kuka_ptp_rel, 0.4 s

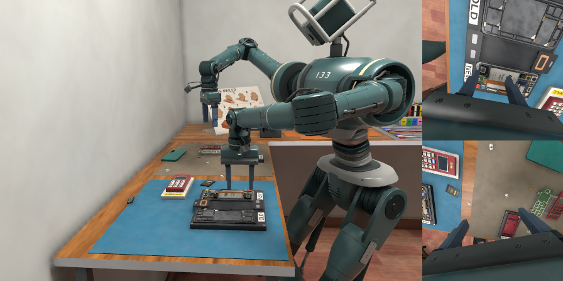R joints -19 121 20 121 -65 73 -141, 362 -324 199, 1 0 -100, 0 -100 0, 110. L joints 88 22 -100 107 -95 81 -31, 389 37 59, 0 0 -100, 90 -43 0, 56. Torso joints 375. Base. Camera 756 898 429, -30 -92 -23, -95 32 -4

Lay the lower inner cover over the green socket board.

R: PTP_REL {A1 -0.03, A2 -0.03, A3 -0.02, A4 -0.04, A5 -0.02, A6 0.00, A7 -0.05}
L: PTP_REL {A1 -0.18, A2 10.60, A3 -1.57, A4 9.76, A5 -2.49, A6 -0.78, A7 -0.59}
L: GRIP(35.4)
